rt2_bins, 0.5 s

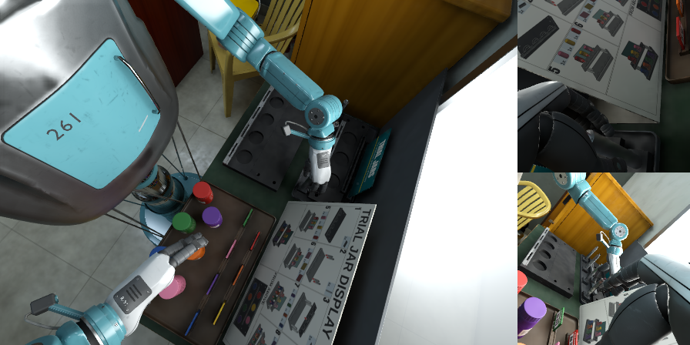R 319 -142 1088, 11 32 -94, 29 89 34, 96, tips 15 -12 123, 21 106 124, 4 106 125. L 501 201 936, 0 0 -100, -67 74 0, 28, tips 15 -26 124, 21 -68 125, 4 -69 125. Base. Camera 425 -88 1578, -10 35 -93, 89 45 7

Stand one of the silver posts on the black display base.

0 128 128 128 128 128 128 0 128 128 128 128 128 128 128 128 128 128 128 126 128 128 128 219 128 121 128 128 132 128 128 134 128 128 128 128
